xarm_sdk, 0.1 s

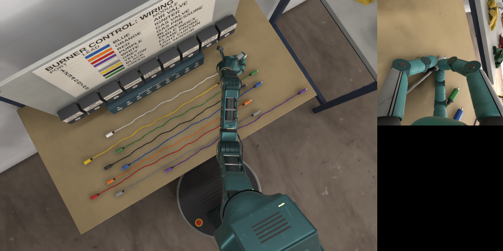R 552 -380 18, 22 -80 -56, -76 -50 42, 6, tips 0 -15 151, 4 2 146, -13 8 151. Base. Camera 269 62 1281, 11 -6 -99, -51 -86 0
arm.set_servo_cartesian([552.3, -380.5, 17.8, 143.3, -46.0, -28.3])
arm.set_gripper_position(37)
arm.move_thumb(0.0, -14.8, 150.8)
arm.move_index(3.9, 2.3, 146.3)
arm.move_middle(-13.0, 7.5, 150.9)
base.move(0.0, 0.0, 0.0)

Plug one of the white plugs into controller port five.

arm.set_servo_cartesian([551.8, -379.8, 15.6, 143.4, -45.8, -28.5])
arm.set_gripper_position(0)
arm.move_thumb(0.0, -8.2, 148.1)
arm.move_index(2.2, 1.0, 146.0)
arm.move_middle(-2.1, 1.5, 145.7)
